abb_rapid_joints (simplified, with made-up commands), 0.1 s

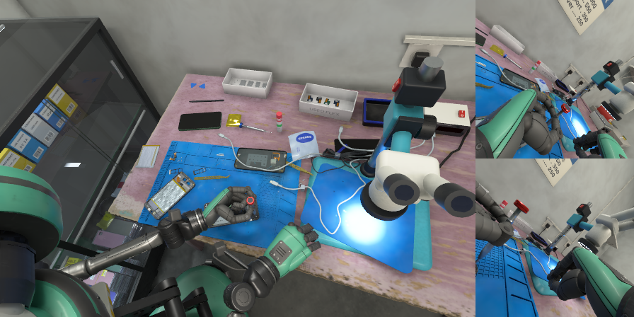R joints 24 21 -62 106 -42 -53 67, 494 46 50, 61 10 -79, 76 24 61, 0, tips 13 40 123, 21 48 125, 4 50 125, -12 51 122, -28 53 109. L joints -31 0 -4 122 122 0 -38, 428 148 81, 75 -65 -13, -65 -76 1, 0, tips 19 -38 105, 19 -54 107, 7 -45 63, -10 -43 56, -22 -41 51. Torso joints 246. Camera 362 -77 694, 13 52 -84, 88 -45 -15
T_ROB_R: MoveAbsJ [24.0,20.7,-61.5,105.8,-41.7,-53.2,67.1], v10, fine, tool0;
T_ROB_R: g_MoveTo 0.0;
T_ROB_R: Set_thumb [13.1,39.6,123.1];
T_ROB_R: Set_index [21.4,48.0,124.8];
T_ROB_R: Set_middle [4.2,49.6,125.0];
T_ROB_R: Set_ring [-12.3,51.0,121.8];
T_ROB_R: Set_little [-27.8,52.8,109.2];
T_ROB_L: MoveAbsJ [-30.7,0.1,-4.4,121.8,121.5,0.3,-38.2], v10, fine, tool0;
T_ROB_L: g_MoveTo 0.0;
T_ROB_L: Set_thumb [19.2,-37.9,105.3];
T_ROB_L: Set_index [19.4,-54.4,107.2];
T_ROB_L: Set_middle [6.8,-45.3,62.8];
T_ROB_L: Set_ring [-10.4,-42.9,56.3];
T_ROB_L: Set_little [-21.8,-41.3,51.1];
Set_torso [245.9];

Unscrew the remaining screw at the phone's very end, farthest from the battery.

T_ROB_R: MoveAbsJ [24.0,20.7,-61.5,105.7,-41.7,-53.2,67.1], v10, fine, tool0;
T_ROB_R: g_MoveTo 0.2;
T_ROB_R: Set_thumb [14.7,42.4,122.7];
T_ROB_R: Set_index [22.1,50.5,125.0];
T_ROB_R: Set_middle [4.3,49.6,124.6];
T_ROB_R: Set_ring [-12.3,50.9,121.8];
T_ROB_R: Set_little [-27.7,53.4,109.2];
T_ROB_L: MoveAbsJ [-30.6,-0.3,-4.2,121.4,121.4,0.1,-38.2], v30, fine, tool0;
T_ROB_L: Set_thumb [19.7,-52.7,96.6];
T_ROB_L: Set_index [22.4,-39.5,96.5];
T_ROB_L: Set_middle [6.8,-44.9,63.2];
T_ROB_L: Set_ring [-10.6,-42.6,56.3];
T_ROB_L: Set_little [-21.2,-41.0,51.7];
